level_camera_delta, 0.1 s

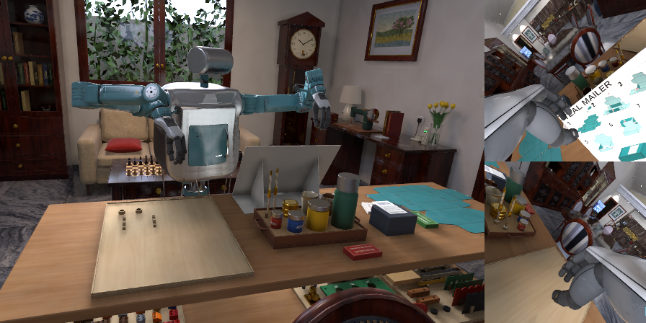R -204 316 1079, 0 100 -1, 64 -1 -77, 27, tips 15 26 124, 23 68 125, 6 67 125. L 346 238 1445, 0 100 0, -37 0 93, 28, tips 15 -26 124, 23 -68 126, 7 -68 125. Base. Camera 1391, 2 28 96, 100 -6 0

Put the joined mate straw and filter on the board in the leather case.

R456520493501496500499t500500500i501500501m500501500 L500500500500500500499t500500500m500501500
